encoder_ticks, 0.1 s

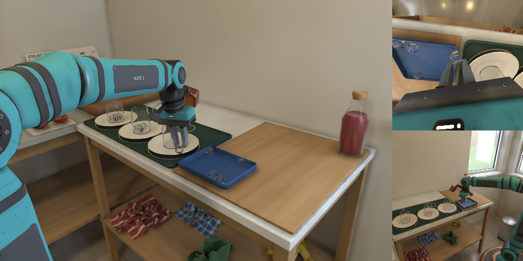R joints -14 -9 110 -3 72 3, 577 118 91, 13 -3 -99, -21 98 -5, 21. Camera -60 -451 500, 72 57 -40, 61 -79 -4
1886,1949,3296,2009,2871,2080,21

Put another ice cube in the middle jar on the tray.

1810,1973,3258,1999,2890,2014,18
